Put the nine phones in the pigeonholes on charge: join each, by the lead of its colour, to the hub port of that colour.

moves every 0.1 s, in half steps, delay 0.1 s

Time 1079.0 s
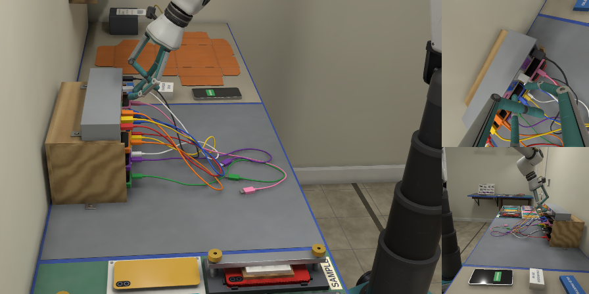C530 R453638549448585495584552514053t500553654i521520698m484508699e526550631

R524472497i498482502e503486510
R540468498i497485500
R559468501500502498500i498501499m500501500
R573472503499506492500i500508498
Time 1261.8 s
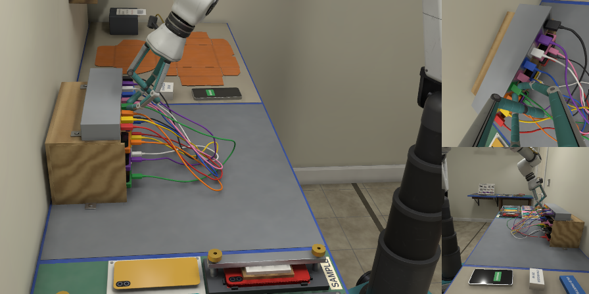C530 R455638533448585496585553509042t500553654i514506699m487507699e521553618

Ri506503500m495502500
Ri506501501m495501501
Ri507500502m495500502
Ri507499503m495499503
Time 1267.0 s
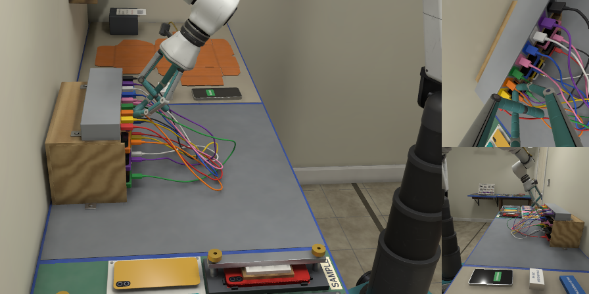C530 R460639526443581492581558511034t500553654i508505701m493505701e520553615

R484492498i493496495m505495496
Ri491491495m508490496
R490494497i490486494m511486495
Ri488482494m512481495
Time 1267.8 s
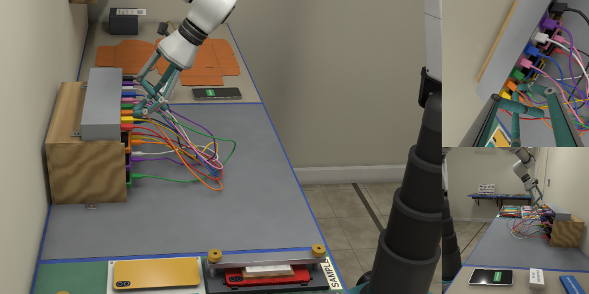C530 R460639526443582492581557511035t500553654i509505700m492505701e520554615

R492496499i491493498m508493496
R502500500i489487496m511486494
R506504499i486483494m514482492
R508504499i485481492m515480491
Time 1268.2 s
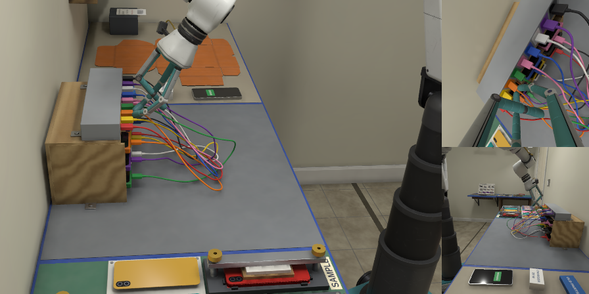C530 R459638526443582492581558511037t500553654i508507701m491507701e520554615

R506500499
hold
hold
hold
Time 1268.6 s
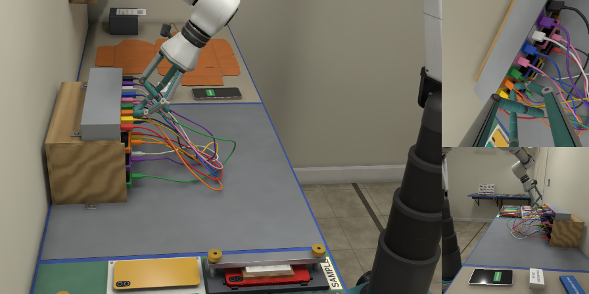C530 R461640526443582492581558511033t500553654i508498700m491498699e520554616

hold
Ri512507500m488507500
Ri510506498m490506498
Ri510505498m490506498
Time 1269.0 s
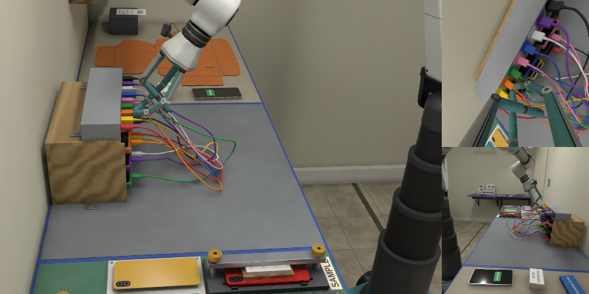C530 R461639526442581492580558511038t500553654i511501699m488500698e520554616

Ri507506500m494506500
Ri501504501m500504502
Ri498503502m503503503
R504498499m504501502
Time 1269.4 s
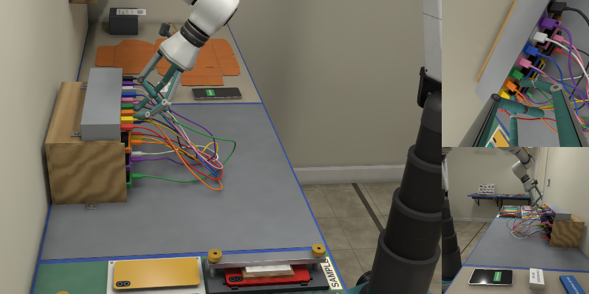C530 R460639526442581492580559511049t500553654i519507699m481507698e520554615

Ri497501501m503501501
Ri498501500
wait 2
R506490499
R508482501
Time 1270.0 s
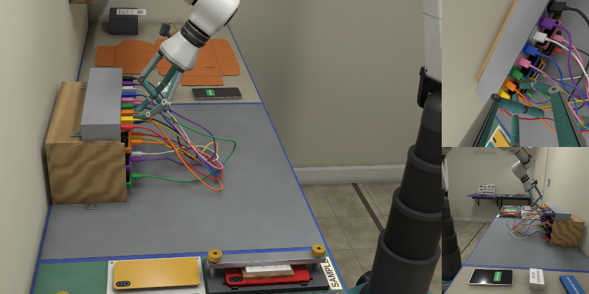C530 R460639526442581492580559511046t500553654i515509700m485508700e520554616

R514468502
R523458505
R546446509
R570438520e516474538
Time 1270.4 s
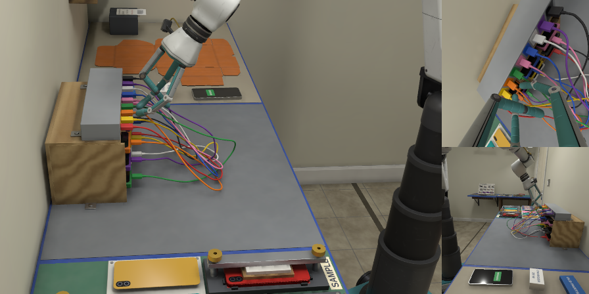C530 R461636527442581492580559511046t500553654i515509700m485508700e520553617

R588440538502498500500e522476553
R599446556e531478570
R602460574504496497500e539490585
R598472587504496497500e546500596
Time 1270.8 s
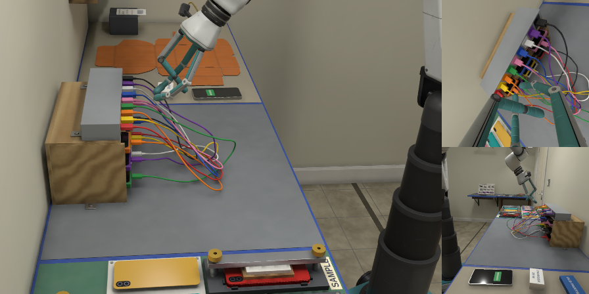C530 R472628531442581492580559512046t500553654i515509700m485508700e523549623

R593480596505494495500e556506607
R589484600507494495500
R583488595507494495500
R575490584505494495500
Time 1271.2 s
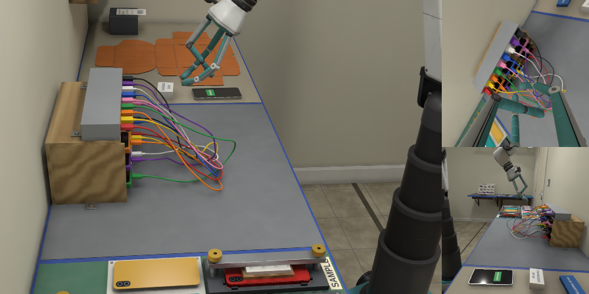C530 R488624546444582492581557515046t500553654i515509700m485508700e533549641

R563492570
R549492556504496497500
R536494541
R526496528504498497500
